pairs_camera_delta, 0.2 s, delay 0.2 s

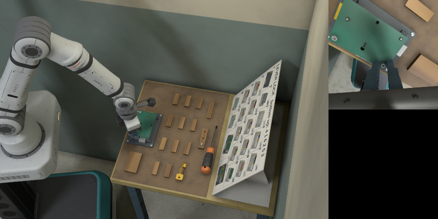R -115 79 1759, 7 55 83, 38 75 -54, 13. Base. Camera 1544, -8 -55 -83

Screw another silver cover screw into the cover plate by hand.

position x=+0 y=+0 z=+0 rotation rx=-3.9 ry=-28.4 rz=-43.2 | base forward=+0 left=+0 turn_left=+0.0
